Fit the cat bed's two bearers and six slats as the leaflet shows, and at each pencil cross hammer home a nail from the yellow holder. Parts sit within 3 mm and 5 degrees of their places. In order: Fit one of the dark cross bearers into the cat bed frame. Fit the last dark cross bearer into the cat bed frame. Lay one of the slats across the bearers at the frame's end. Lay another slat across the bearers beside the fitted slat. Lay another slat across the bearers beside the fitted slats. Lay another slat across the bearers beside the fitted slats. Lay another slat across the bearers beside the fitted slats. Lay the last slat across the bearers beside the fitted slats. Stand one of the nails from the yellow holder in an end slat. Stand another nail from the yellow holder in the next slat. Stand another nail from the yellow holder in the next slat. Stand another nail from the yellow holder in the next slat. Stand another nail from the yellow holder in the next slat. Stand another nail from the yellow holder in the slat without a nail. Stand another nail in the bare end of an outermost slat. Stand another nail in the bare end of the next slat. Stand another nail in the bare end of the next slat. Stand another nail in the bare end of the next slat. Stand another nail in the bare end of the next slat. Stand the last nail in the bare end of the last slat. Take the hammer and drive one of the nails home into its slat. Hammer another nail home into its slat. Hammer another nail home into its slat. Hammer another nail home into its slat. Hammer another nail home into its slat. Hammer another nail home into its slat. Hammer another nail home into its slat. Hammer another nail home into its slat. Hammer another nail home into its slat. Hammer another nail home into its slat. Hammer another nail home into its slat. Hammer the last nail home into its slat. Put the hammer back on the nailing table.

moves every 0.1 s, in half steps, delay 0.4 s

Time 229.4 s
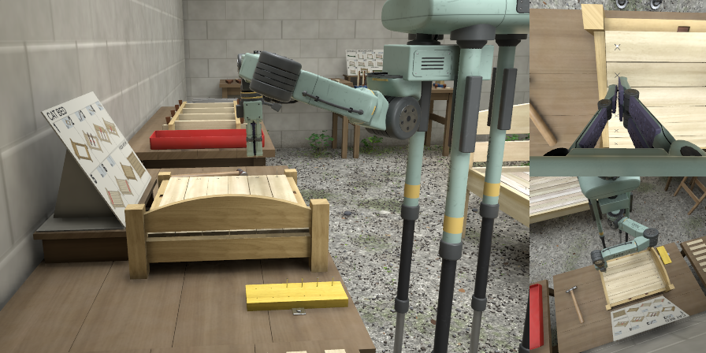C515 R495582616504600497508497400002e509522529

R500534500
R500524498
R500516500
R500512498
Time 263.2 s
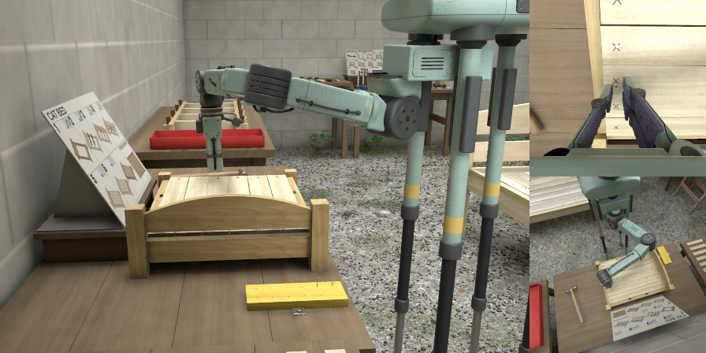C515 R467591613504600499508499400016e505528533

R541460407e571480424
R541462405e572488428
R542468401e578494429
R543472397500500500500e586498431
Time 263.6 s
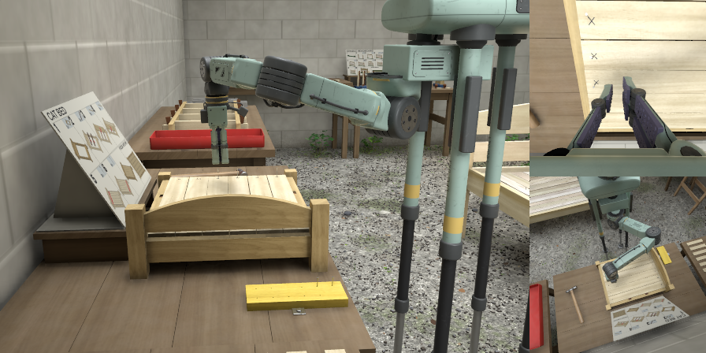C515 R472582600503600499508499400016e514524521

R543480397
R542486399
R545492398
R544496400e595516452
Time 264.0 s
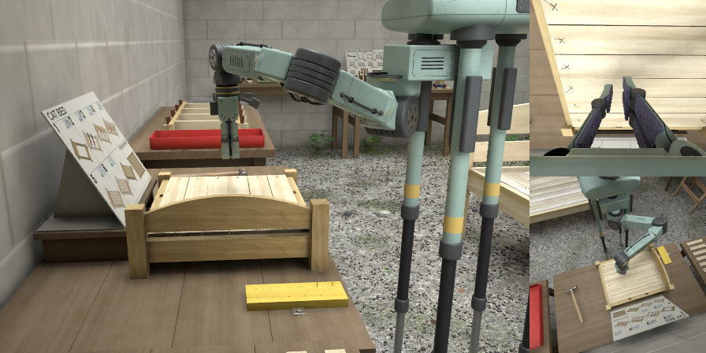C515 R481574581503600499508499400016e529520506

R543500397e598518457
R543500397498500500500e599516465
R542500399e607494477
R543500397500500500500e610494483
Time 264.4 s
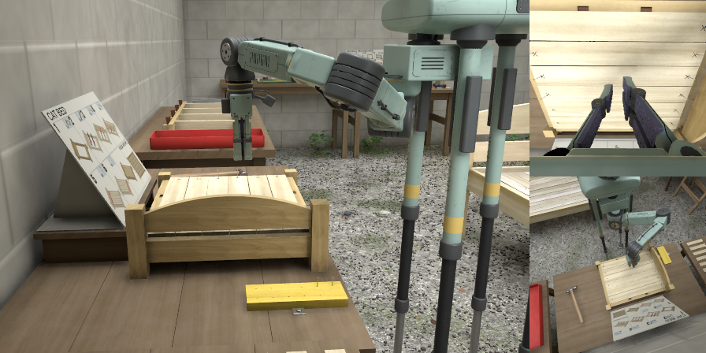C515 R490571560502600500508500400016e548523493

R545500398500500500500e601508488
R544502400e596506495
R542500399e594490505
R543500397e588498506
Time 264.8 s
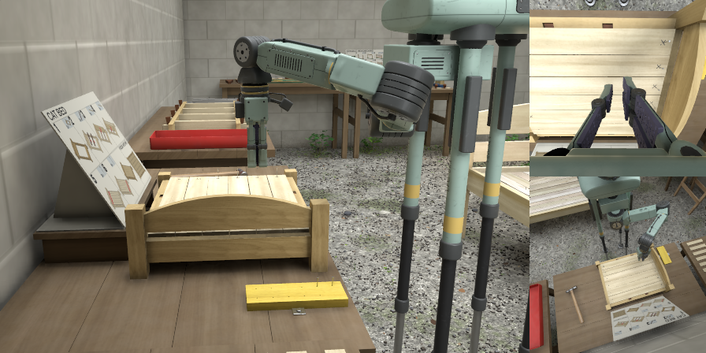C515 R500571539502600500508499400016e570526486

R543500397500500502500e576514506
R543502397e573504512
R545502398e568486519
R544506400e558496515
